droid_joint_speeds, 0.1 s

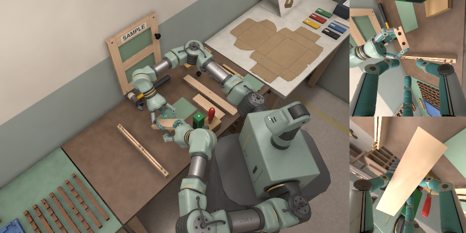R joints 107 61 -108 93 -77 112 -52, 404 -281 164, -39 54 -74, -73 -68 -11, 54, tips 0 -44 147, 23 20 145, -23 20 144. L joints 112 10 -84 121 -126 74 -122, 390 -161 263, 36 -59 -72, -58 46 -67, 44, tips 0 30 147, 25 -15 147, -26 -15 147. Torso joints 276. Base. Camera 435 373 1233, -5 -54 -84, -99 15 -3

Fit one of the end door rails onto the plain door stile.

[-0.05, -0.04, 0.06, 0.02, 0.13, -0.09, 0.32, 0.73, 0.000, 0.000, 0.000, 0.015, 0.010, 0.009, 0.000, 0.000, 0.000, 0.11, -0.07, -0.01, 0.00, 0.04, 0.00, -0.15, 0.69, 0.000, 0.000, 0.000, 0.000, 0.000, 0.000, 0.000, 0.000, 0.000, 0.000, 0.000, 0.000, 0.00]
